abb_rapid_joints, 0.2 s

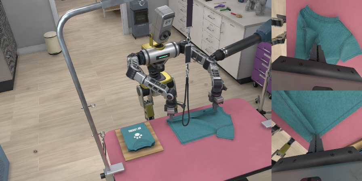R joints 106 24 -125 75 -68 67 -17, 534 -161 948, 1 0 -100, 86 -51 1, 2. L joints 82 12 -73 44 74 -95 -63, 603 142 975, 0 0 -100, 100 -5 0, 3. Torso joints 444. Base. Camera 1785 -842 2189, -78 27 -57, 38 92 -8
T_ROB_R: MoveAbsJ [105.6,23.9,-125.0,75.4,-67.7,67.1,-16.8], vmax, fine, tool0;
T_ROB_R: g_MoveTo 1.5;
T_ROB_L: MoveAbsJ [82.3,12.5,-73.1,43.9,73.8,-94.8,-63.0], vmax, fine, tool0;
T_ROB_L: g_MoveTo 3.1;
Set_torso [443.7];
Set_base [0.0,0.0,0.0];

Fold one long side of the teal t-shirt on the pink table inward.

T_ROB_R: MoveAbsJ [105.7,23.9,-125.1,75.8,-67.8,67.0,-16.3], vmax, fine, tool0;
T_ROB_R: g_MoveTo 0.0;
T_ROB_L: MoveAbsJ [82.1,13.2,-73.0,45.3,73.8,-95.0,-62.1], vmax, fine, tool0;
T_ROB_L: g_MoveTo 0.8;
Set_base [-0.2,0.0,0.0];
